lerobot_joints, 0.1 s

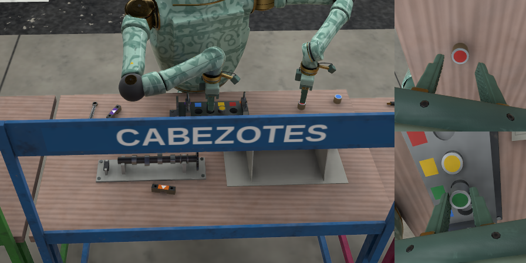R joints 80 24 -82 125 -144 123 -17, 330 -58 112, -2 -1 -100, 96 -29 -2, 29. L joints 108 74 -122 130 -126 85 -90, 349 323 65, 0 -1 -100, 85 -53 0, 48. Torso joints 333. Base. Camera 1639 -571 1359, -67 24 -70, 32 95 1
{"right_j1.pos": 80.4, "right_j2.pos": 24.2, "right_j3.pos": -82.3, "right_j4.pos": 125.0, "right_j5.pos": -144.0, "right_j6.pos": 123.4, "right_j7.pos": -17.0, "right_grip.pos": 26, "left_j1.pos": 108.4, "left_j2.pos": 74.1, "left_j3.pos": -121.9, "left_j4.pos": 129.5, "left_j5.pos": -125.6, "left_j6.pos": 85.2, "left_j7.pos": -90.5, "left_grip.pos": 43, "t1.pos": 332.7, "forward.pos": 0.0, "left.pos": 0.0, "turn_left.pos": 0.0}

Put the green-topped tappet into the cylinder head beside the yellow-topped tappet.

{"right_j1.pos": 80.2, "right_j2.pos": 24.0, "right_j3.pos": -82.5, "right_j4.pos": 124.9, "right_j5.pos": -144.1, "right_j6.pos": 123.3, "right_j7.pos": -16.9, "right_grip.pos": 22, "left_j1.pos": 108.4, "left_j2.pos": 74.1, "left_j3.pos": -121.9, "left_j4.pos": 129.5, "left_j5.pos": -125.6, "left_j6.pos": 85.2, "left_j7.pos": -90.5, "left_grip.pos": 43, "t1.pos": 332.8, "forward.pos": 0.0, "left.pos": -0.1, "turn_left.pos": 0.0}
